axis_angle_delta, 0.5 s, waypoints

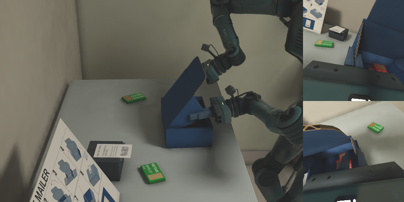R 500 -61 140, 83 -3 -56, -6 -100 -3, 22. L 501 145 119, 98 8 -15, 9 -99 5, 2. Base. Camera 659 1462 850, -1 -89 -45, -100 2 -1

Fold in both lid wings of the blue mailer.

right position: -3.9 0.2 3.8; rotation: -0.20 0.92 0.35 8.6; gripper: 2.2
left position: 0.0 0.0 -0.2; rotation: 0.17 0.98 -0.07 0.4; gripper: 0.0
base: 0.0 0.0 0.0
